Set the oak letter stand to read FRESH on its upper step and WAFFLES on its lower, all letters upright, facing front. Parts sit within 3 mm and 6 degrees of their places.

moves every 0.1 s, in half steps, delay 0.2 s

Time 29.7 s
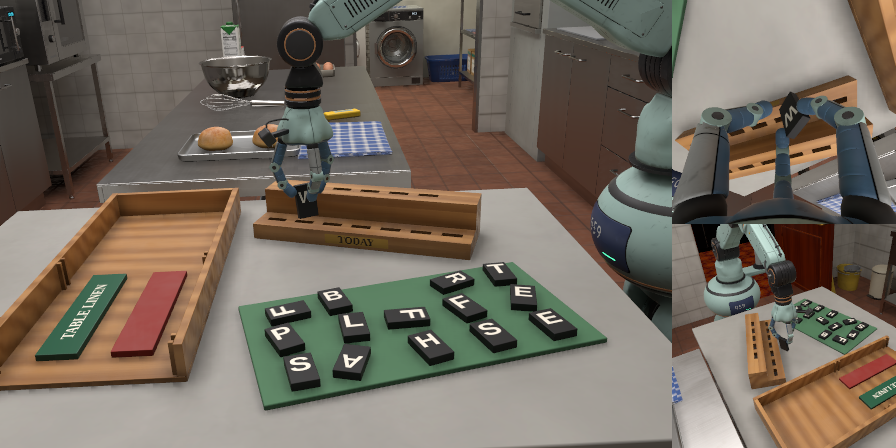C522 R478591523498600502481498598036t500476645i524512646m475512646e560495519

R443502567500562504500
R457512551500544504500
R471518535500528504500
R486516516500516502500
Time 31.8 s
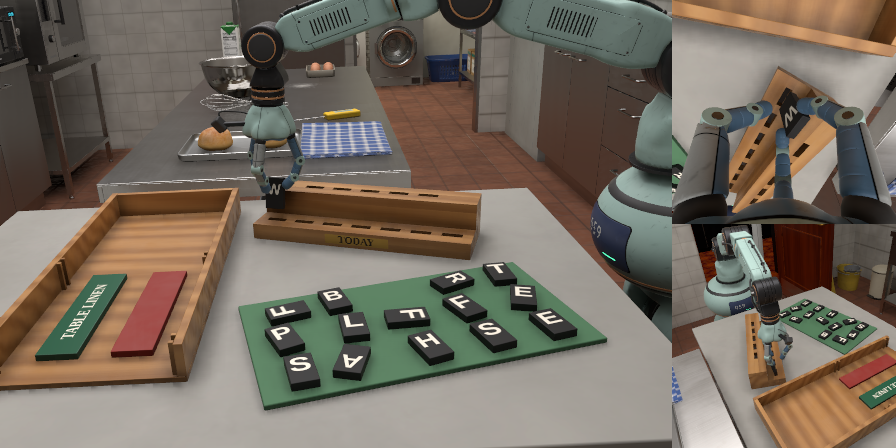C522 R464594539495600502534500594036t500476645i524512646m475512646e552513527

R508512501490500513500
R503510506491500507500
R501506504
R502506502
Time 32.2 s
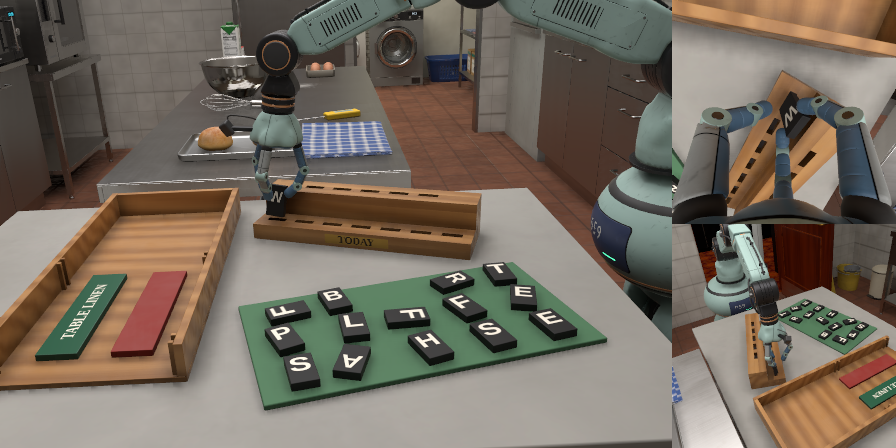C522 R466598538486599498534507594036t500476645i524512646m475512646e555506528

R504504502
R504504502504500499500
R502504498509500495500
R495508489518500486500
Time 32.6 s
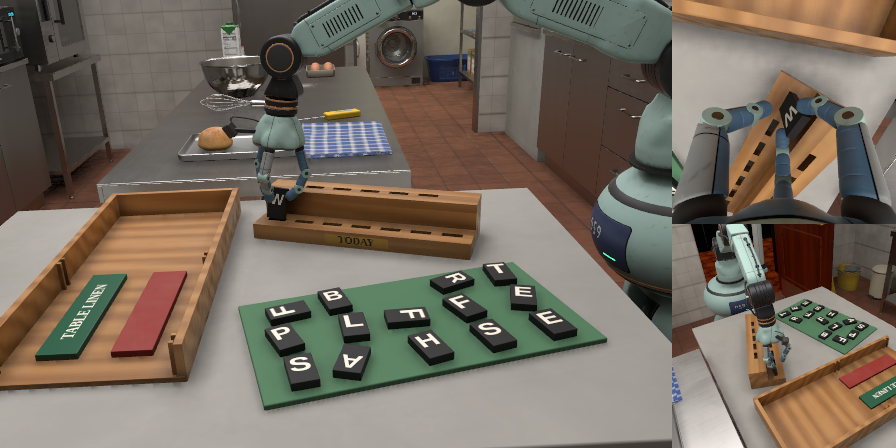C522 R466599539486599498534507594036t500476645i524512646m475512646e555506528

R490510485525502481500
R488514484525502481500
R490514487520502484500
R493514491513500492500
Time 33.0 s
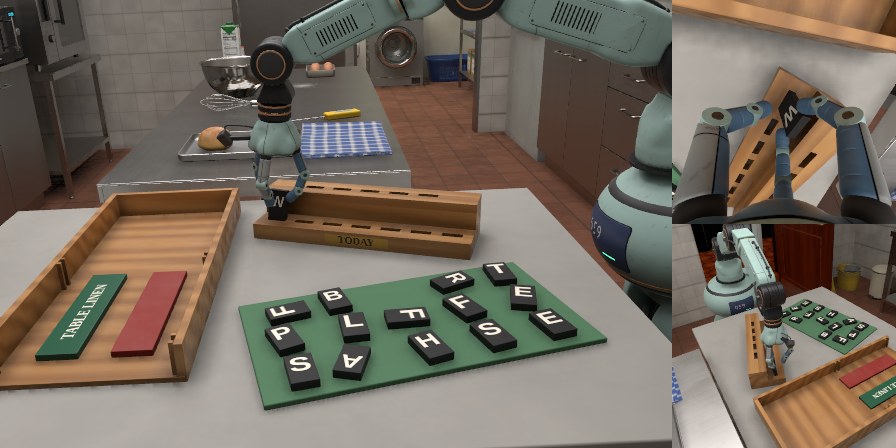C522 R465601537496599511535491593036t500476645i524512646m475512646e550518523

R497512496506500497500
hold
hold
hold
